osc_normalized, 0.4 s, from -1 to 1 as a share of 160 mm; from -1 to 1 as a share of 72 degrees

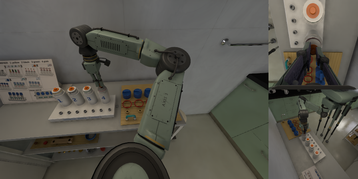R 657 161 201, 0 0 -100, 100 0 0, 12. Base. Head -5 45. Camera 237 -7 548, 71 -6 -71, -9 -100 0

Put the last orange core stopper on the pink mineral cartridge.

[0.002, -0.001, -0.093, 0.000, 0.000, 0.000, 1.00, 0.000, 0.000, 0.000, 0.000, 0.000]
